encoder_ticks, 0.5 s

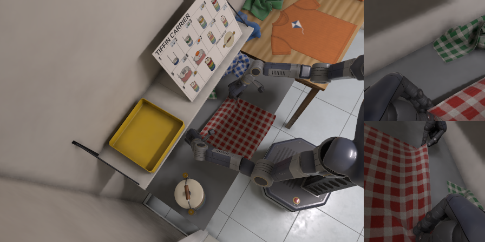R joints 10 35 -39 52 49 -54 -50, 563 -36 34, 1 -1 -100, 51 86 0, 0, tips 15 41 125, 25 48 125, 7 53 127, -10 43 56, -22 42 51. L joints 31 42 -32 37 60 -51 -34, 622 269 36, -7 -34 -94, -98 17 1, 0, tips 16 -40 125, 25 -49 125, 8 -48 125, -10 -43 56, -22 -42 51. Torso joints 702. Base. Camera 296 580 1484, 29 -21 -93, -82 -56 -13
2162,2447,1608,2644,2601,1429,1478,0,15,41,125,25,48,125,7,53,127,-10,43,56,-22,42,51,2406,2523,1685,2465,2729,1468,1663,0,16,-40,125,25,-49,125,8,-48,125,-10,-43,56,-22,-42,51,702,0,0,2048

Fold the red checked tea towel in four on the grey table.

2149,2462,1614,2594,2636,1437,1420,0,18,65,115,20,37,121,5,40,120,-10,42,56,-21,42,51,2388,2537,1695,2421,2748,1485,1636,0,18,-65,114,20,-38,121,5,-37,119,-10,-44,55,-21,-42,51,702,0,0,2048
